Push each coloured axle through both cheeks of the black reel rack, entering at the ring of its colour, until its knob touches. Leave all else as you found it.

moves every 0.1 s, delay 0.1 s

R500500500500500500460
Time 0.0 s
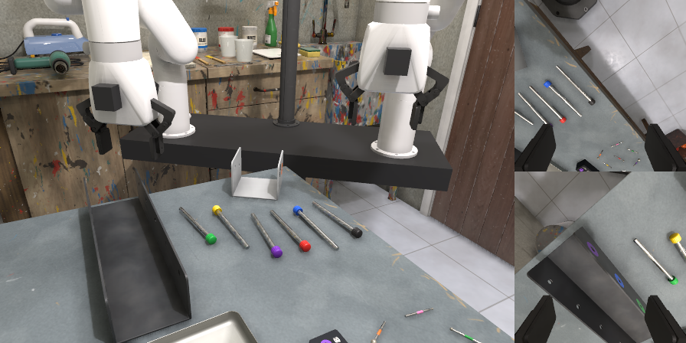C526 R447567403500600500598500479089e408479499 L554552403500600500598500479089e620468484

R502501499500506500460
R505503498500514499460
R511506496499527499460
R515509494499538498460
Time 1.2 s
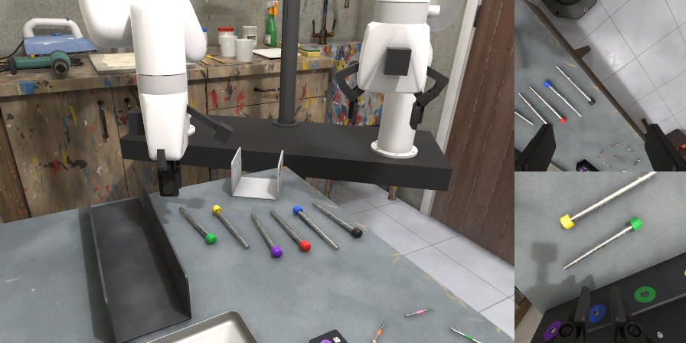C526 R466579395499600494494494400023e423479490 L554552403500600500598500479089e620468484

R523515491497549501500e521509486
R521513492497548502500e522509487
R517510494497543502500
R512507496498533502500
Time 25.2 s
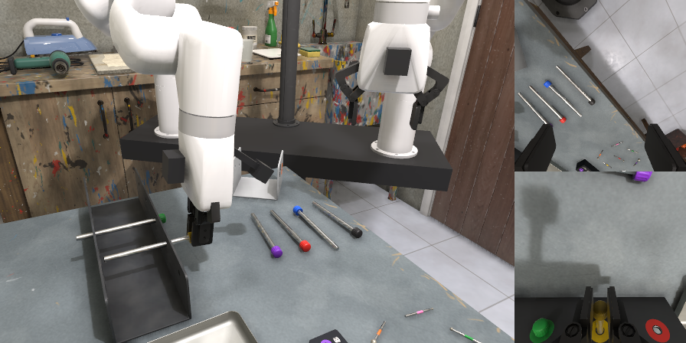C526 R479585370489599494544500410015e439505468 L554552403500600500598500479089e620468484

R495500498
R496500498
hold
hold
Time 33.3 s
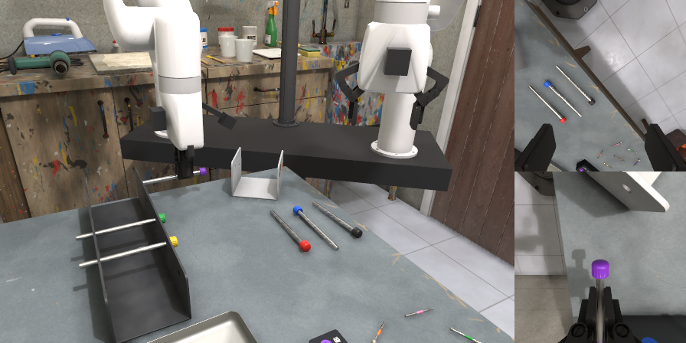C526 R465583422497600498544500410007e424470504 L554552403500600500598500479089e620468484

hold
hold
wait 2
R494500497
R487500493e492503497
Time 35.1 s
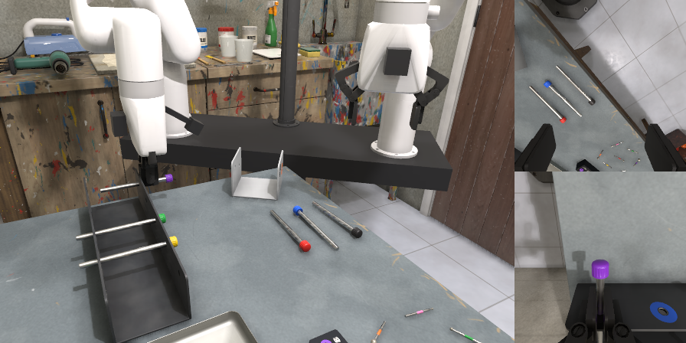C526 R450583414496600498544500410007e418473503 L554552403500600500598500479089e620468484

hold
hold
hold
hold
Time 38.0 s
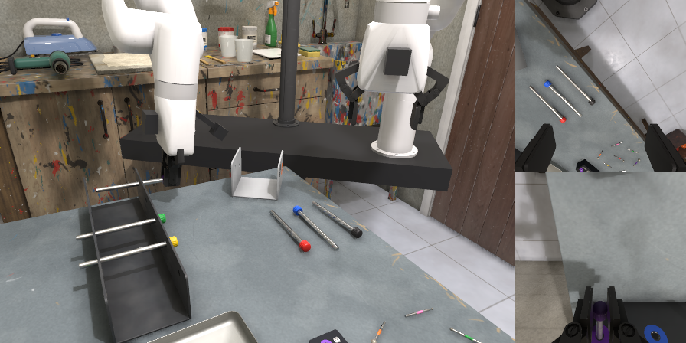C526 R458585418488599494545500411015e424471503 L554552403500600500598500479089e620468484

hold
R500500500500500500500
hold
hold
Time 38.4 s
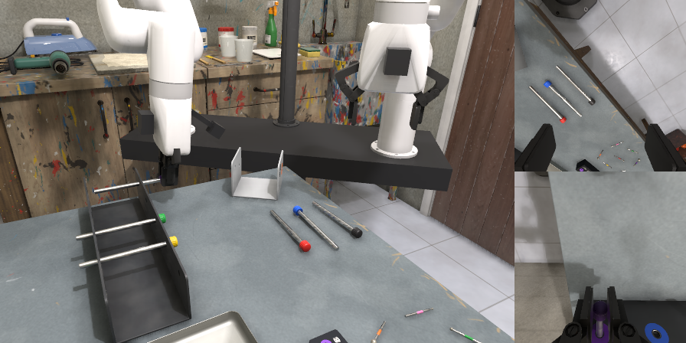C526 R458585418489599495545500411015e424471503 L554552403500600500598500479089e620468484

R497500499
R495500497500500499500
R493500496
R494500497
R495500497
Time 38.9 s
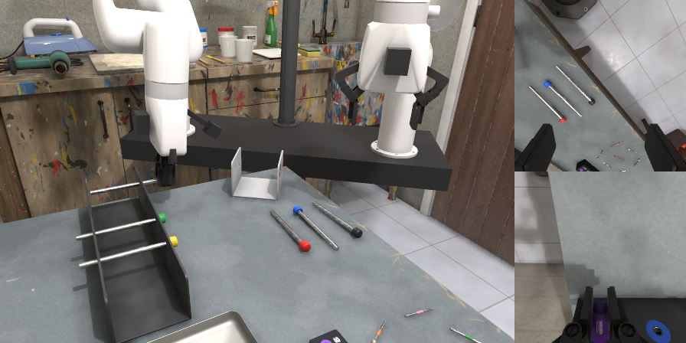C526 R456585417490599495544500410015e423471503 L554552403500600500598500479089e620468484

R495500497
hold
R499500499
hold
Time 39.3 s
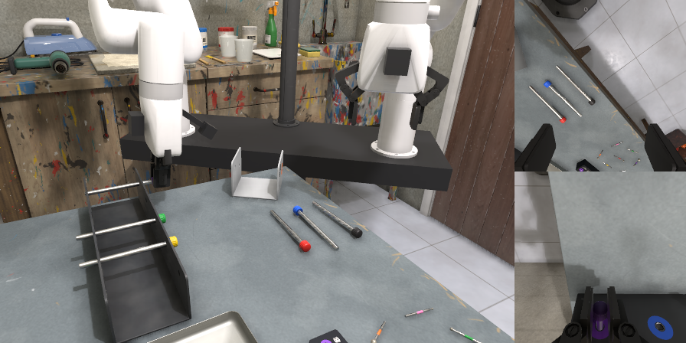C526 R454585416490599495545500411015e423471503 L554552403500600500598500479089e620468484

hold
R496500498
R491500495
R488500494
R489500494
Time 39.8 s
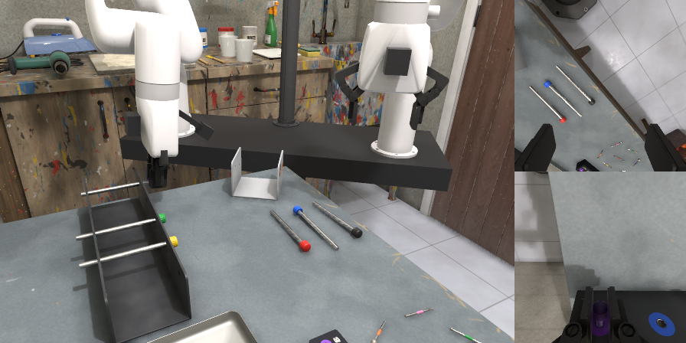C526 R451585415490599495545500410015e422472503 L554552403500600500598500479089e620468484

R492500496
R493500496
hold
hold
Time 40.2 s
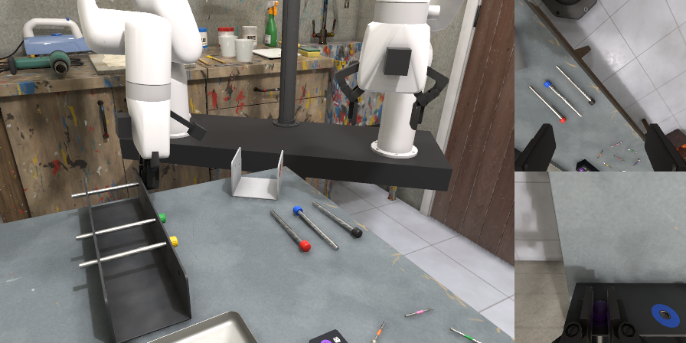C526 R450585414490599495545500411015e421472502 L554552403500600500598500479089e620468484

R498500499500500500513
hold
hold
hold
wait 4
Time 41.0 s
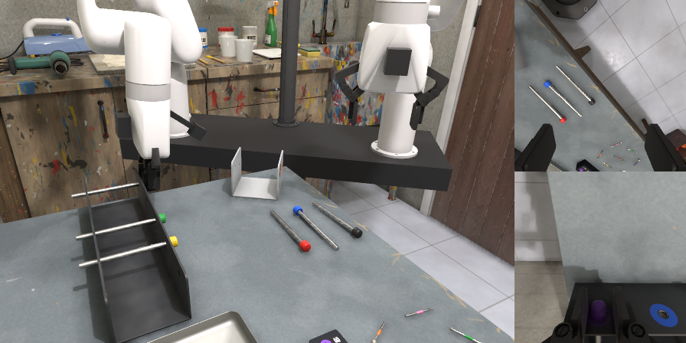C526 R450585414491599495545500411027e421472502 L554552403500600500598500479089e620468484

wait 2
R504497503 L507498500500498500500
R512493506500501501500 L515495500500496500500
R525488506500506500500 L528492499500492500500
R535487502499514499503 L536490498500490500500
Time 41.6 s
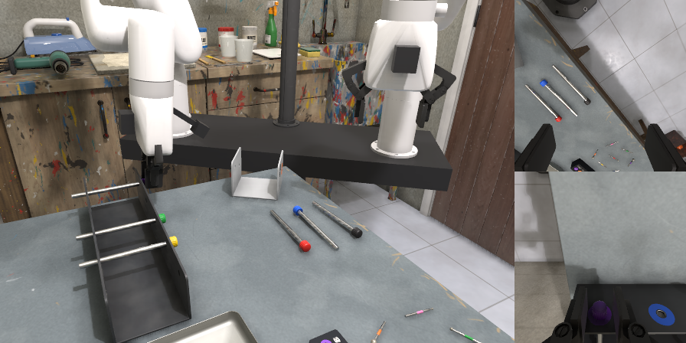C526 R454582415490599495543500410028e423471504 L559551403500600500599500484089e624468486

R540488493499526498500 L545488498500488500500
R547491484498534497500 L549486498500487500500
R549496478498536497500 L549486499501486500500
R548500477498534498500 L549485499501486500500
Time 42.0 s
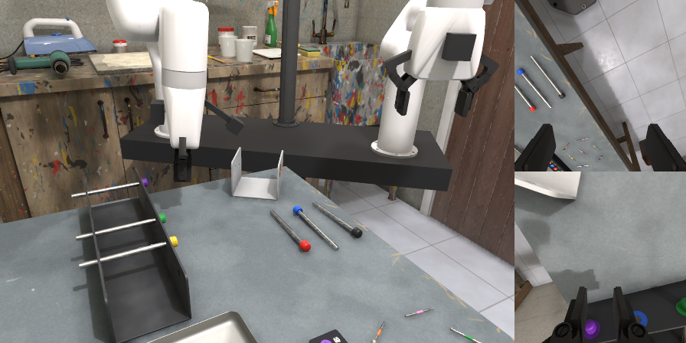C526 R471579410492600497503497400028e428474496 L577546402499600499600501502089e633471493

R550501476497532499500 L547487498501487499500
R551502476497532499500 L544487498500488499500e512506514
R550503476496532499500 L532491499500492499500
R549505476496532499500 L523493499500494500500
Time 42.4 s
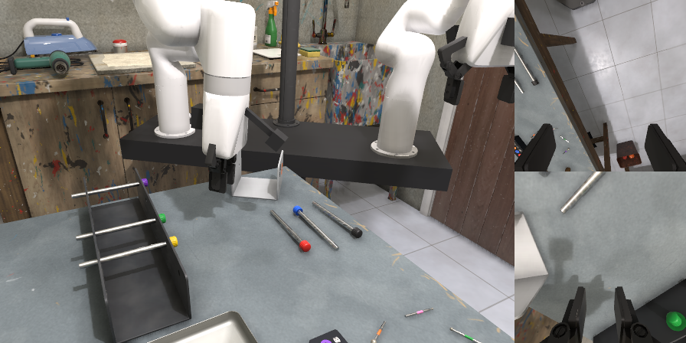C526 R490580401492600497459494409031e437483484 L594541402500600499598501518089e638474499

R550506477496531499500 L511497500501497500500
R548507477496532500500
R544509479496533501500
R539510481496532501500
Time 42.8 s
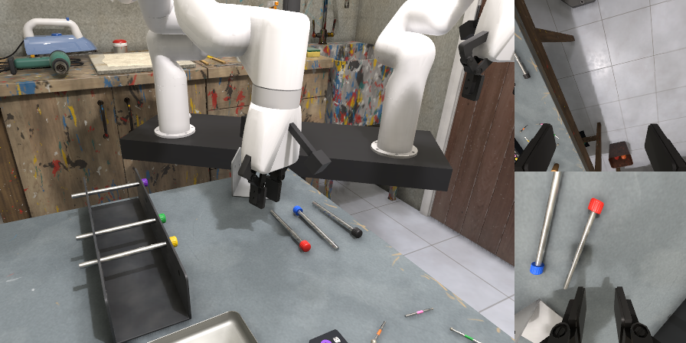C526 R509582392491600496425491435031e451494476 L597540402499600500598501521089e639474500

R530510485496527501500
R520508490497519500500
R510504495498510500500 L500500500
hold
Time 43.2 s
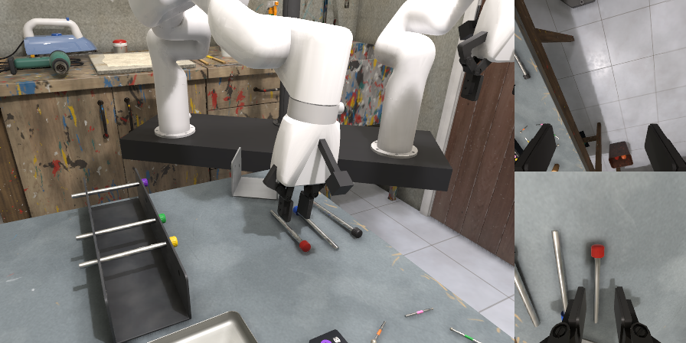C526 R518585388489599496410488458031e459502473 L597540402500600500598500520089e639474500

hold
hold
hold
L500500500
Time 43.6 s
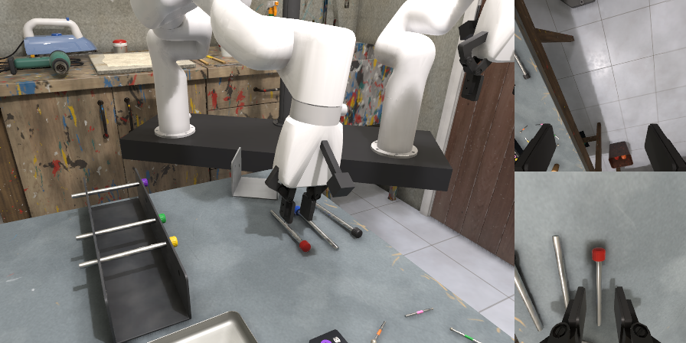C526 R518586388489599495409488459031e460503473 L597540402500600500598500520089e639474500

R500501499
R499505499
R499512499
R499517500e497506496
R499517499e497507495
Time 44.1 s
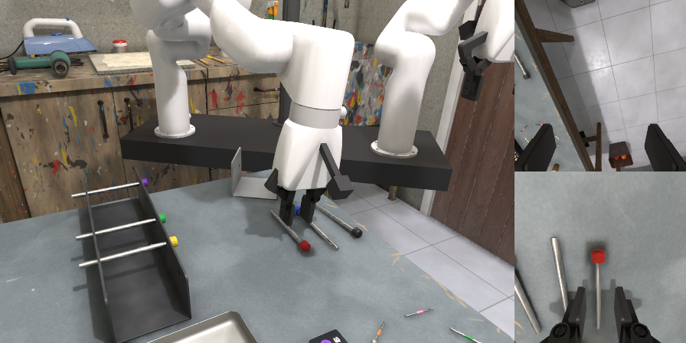C526 R518588387489599495409488459031e460504473 L597540402500600500598500520089e639474500

R499515500
R500512500
R501508500
hold
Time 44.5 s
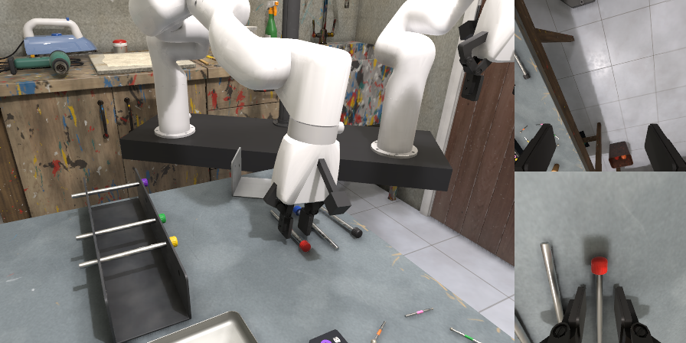C526 R518594387489599495409488459031e460507471 L597540402500600500598500520089e639474500

R500500500
R500499500499500500469
hold
hold
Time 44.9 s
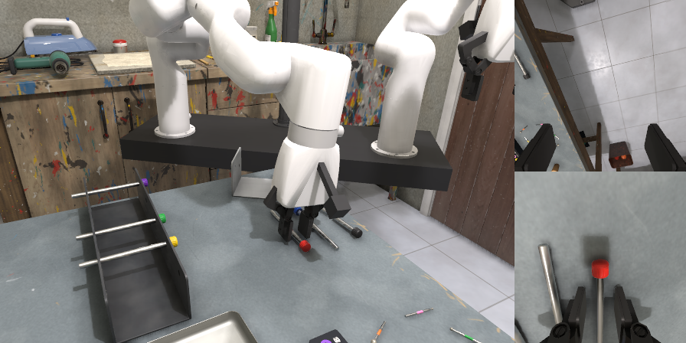C526 R518594387489599495409488459027e460506471 L597540402500600500598500520089e639474500

hold
hold
hold
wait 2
R500491500
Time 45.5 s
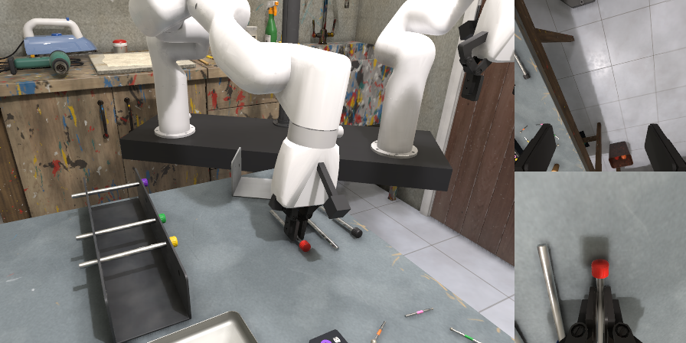C526 R518595387489599495409488459007e460506471 L597540402500600500598500520089e639474500

R500483499500498500500
R498476495500491501500
R494479492500480502500
R488484484499466503500
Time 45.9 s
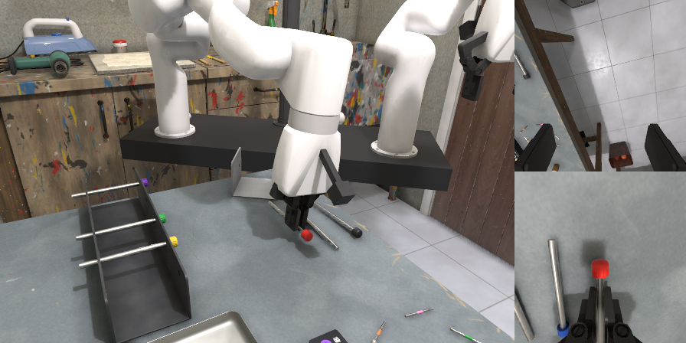C526 R517588386489599493415487449007e459504472 L597540402500600500598500520089e639474500

R484486476498455503500
R480491470498449503500
R479494467497447503500
R479496466496447502500
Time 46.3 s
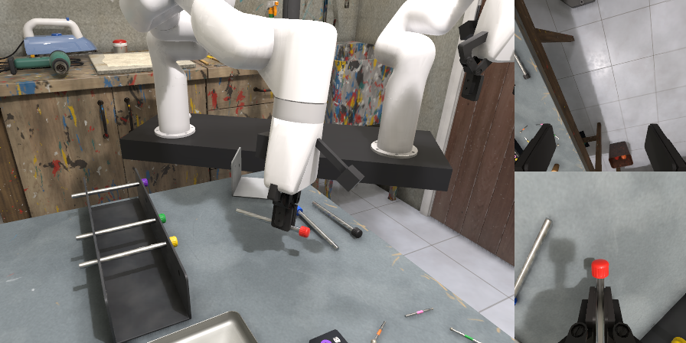C526 R510583375492598484464482408007e453504470 L597540402500600500598500520089e639474500

R480497468496447501500
R481500472496450501500
R483502476496455500500e474513491
R486503483497469500500
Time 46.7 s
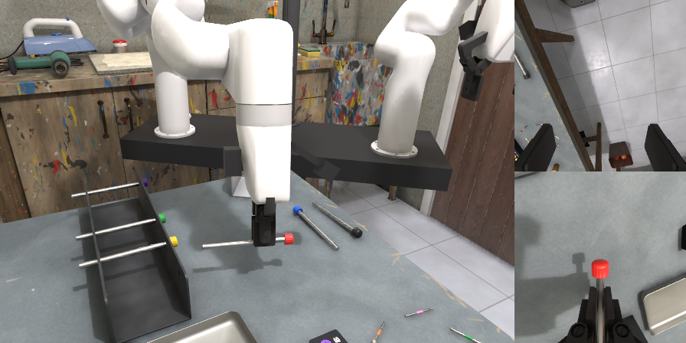C526 R503582365503597477523478405007e447506468 L597540402500600500598500520089e639474500

R484502488499485500500
R491499494
R497500498500499500500
hold
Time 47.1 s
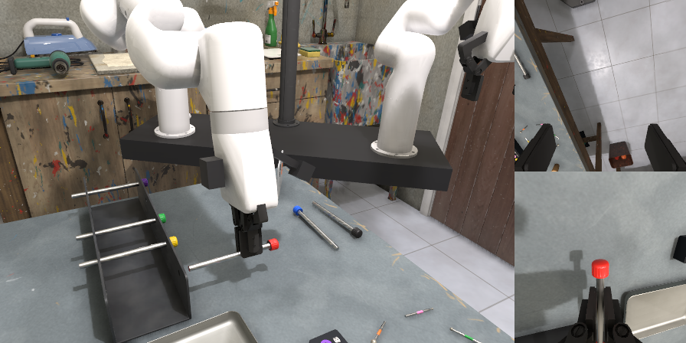C526 R499583361508597477542476413007e441510466 L597540402500600500598500520089e639474500

hold
hold
R497500499
R495500498
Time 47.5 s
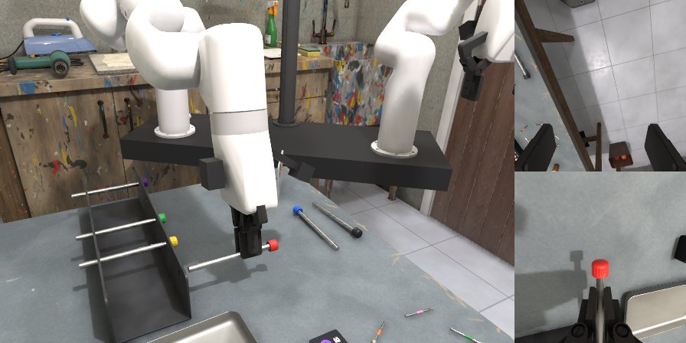C526 R498583361508597477542476413007e441510466 L597540402500600500598500520089e639474500

R493500497
R494500497
R495500497
R495500497
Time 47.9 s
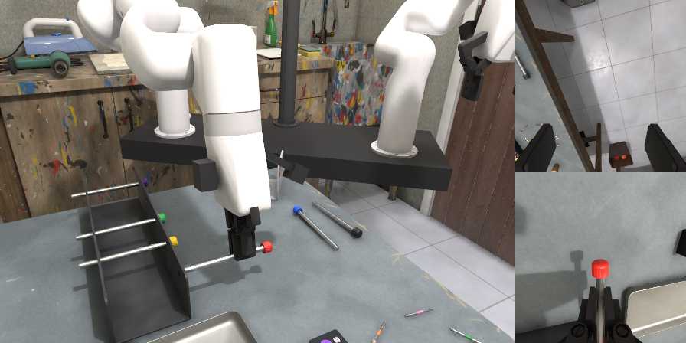C526 R496583359508597477542476413007e440510466 L597540402500600500598500520089e639474500

hold
hold
R501499500500499500500
hold
hold
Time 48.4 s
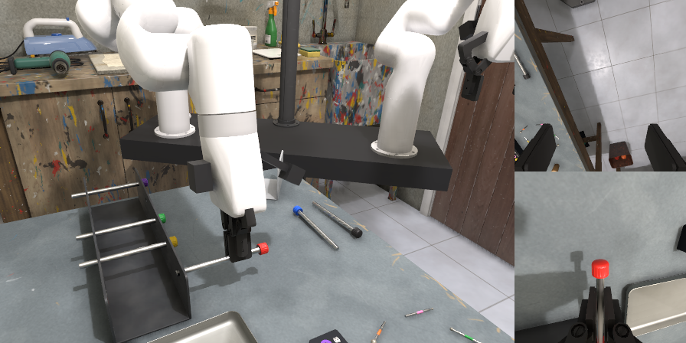C526 R495583359508597477543476413007e440510466 L597540402500600500598500520089e639474500

hold
R494500497
R488500494
R480500490
R478499489
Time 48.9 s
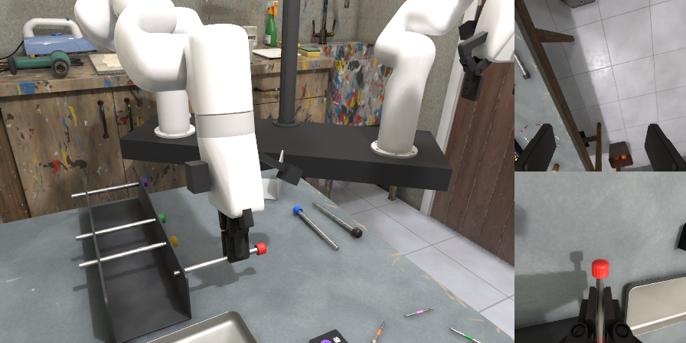C526 R492583358508597477543476413007e439511465 L597540402500600500598500520089e639474500

R479500489
R480500490
R481500490
R483500491
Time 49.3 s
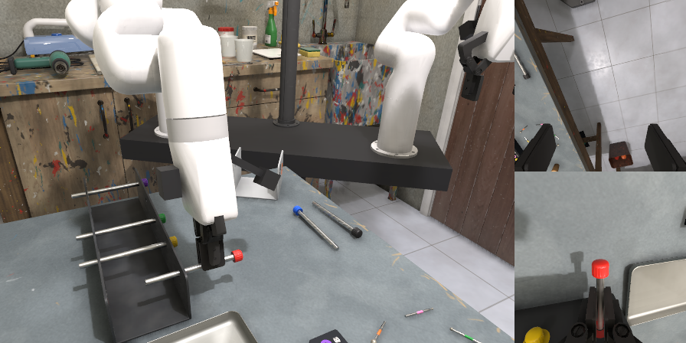C526 R484583354508597477543476413007e437513465 L597540402500600500598500520089e639474500

R489500494
hold
hold
R500500500500500500521
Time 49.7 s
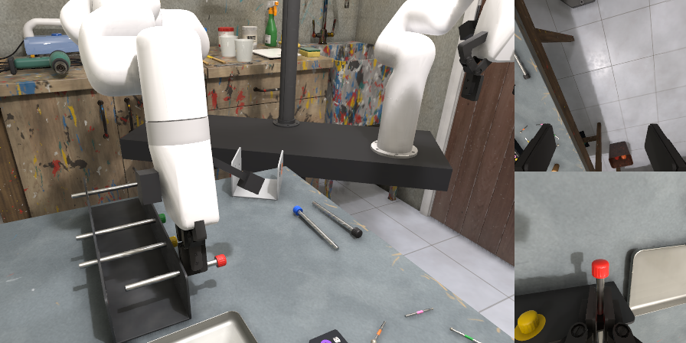C526 R480583352508597477543476413007e436514464 L597540402500600500598500520089e639474500

hold
R500500500
hold
hold
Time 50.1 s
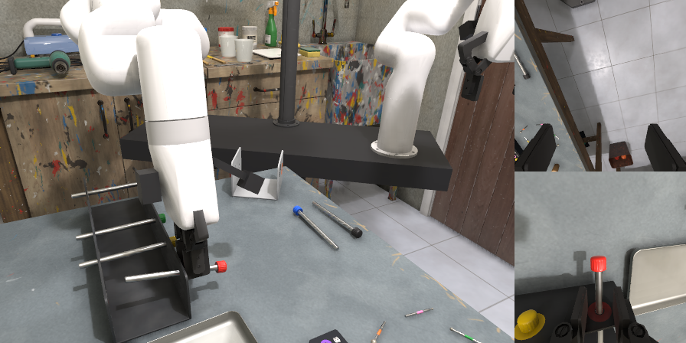C526 R480583352508597477543476413028e436514464 L597540402500600500598500520089e639474500

hold
R506503503498500503500
R513505506496501507500
R522507510494501511500
R523508510493501513500
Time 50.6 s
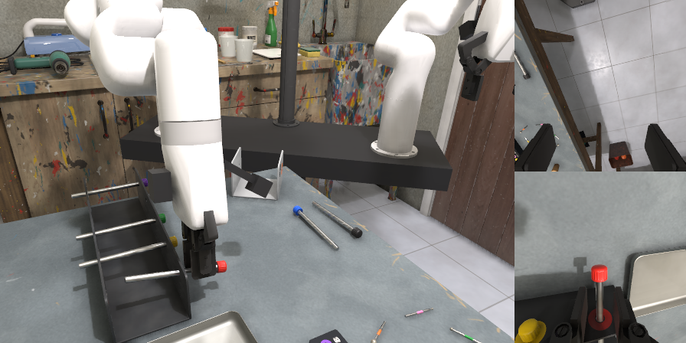C526 R485585354500596473544476414028e439511465 L597540402500600500598500520089e639474500

R519508509494501513500
R517507508495501511500
R511504505496501507500
hold
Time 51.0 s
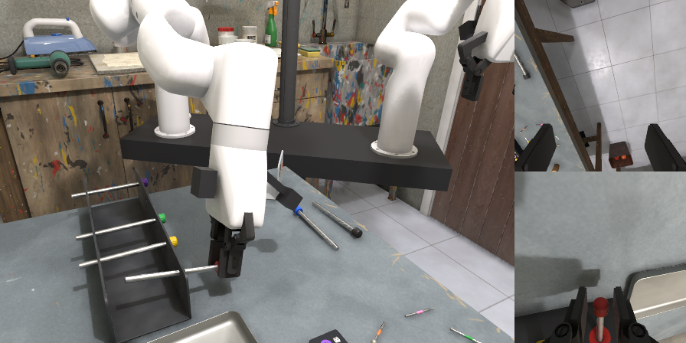C526 R492587357486593466546476415028e446509467 L597540402500600500598500520089e639474500

hold
R500499500500500500472
hold
hold
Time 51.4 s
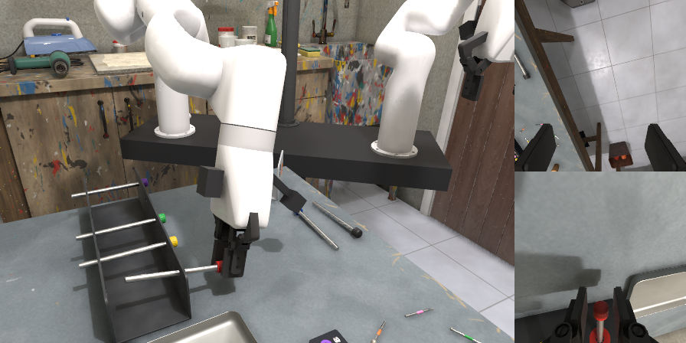C526 R491588357485593465546476415020e447509467 L597540402500600500598500520089e639474500

hold
hold
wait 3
R499498499502500497500
R498495499504499493500
